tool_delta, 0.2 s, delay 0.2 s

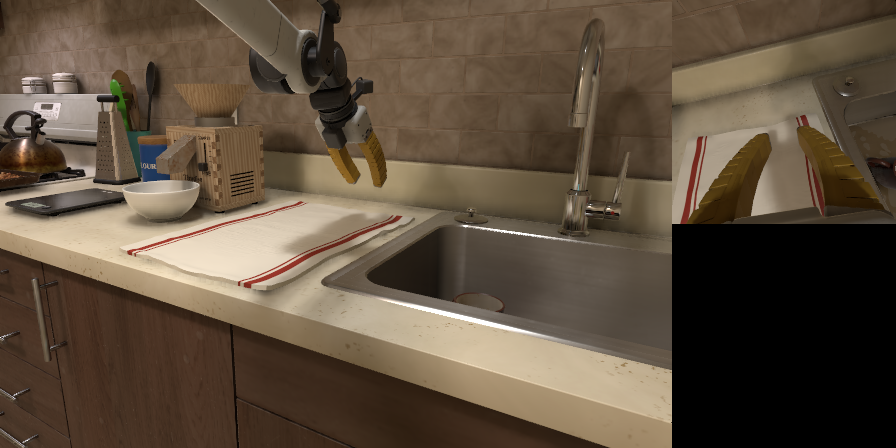R 62 154 940, 34 79 51, 83 0 -56, 41. Camera 1152, 0 25 97, 100 0 0

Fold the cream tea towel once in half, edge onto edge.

R506510516502507497499
